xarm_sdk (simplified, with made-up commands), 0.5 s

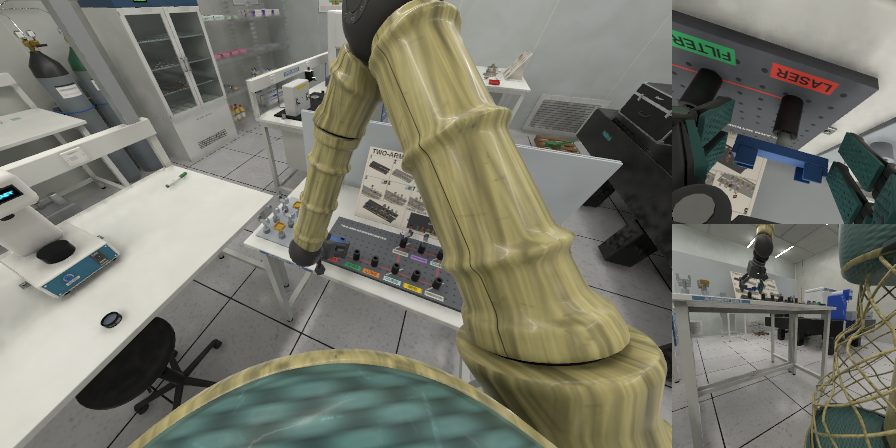R 650 -57 928, 62 -37 -69, 51 86 -1, 96. Base. Camera 131 -10 1557, 70 -8 -71, -12 -99 0
arm.set_servo_cartesian([649.9, -57.4, 928.0, -179.3, 46.2, 150.1])
arm.set_gripper_position(726)
base.move(0.0, 0.0, 0.0)

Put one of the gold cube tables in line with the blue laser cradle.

arm.set_servo_cartesian([649.7, -56.3, 969.0, -179.1, 46.0, 150.2])
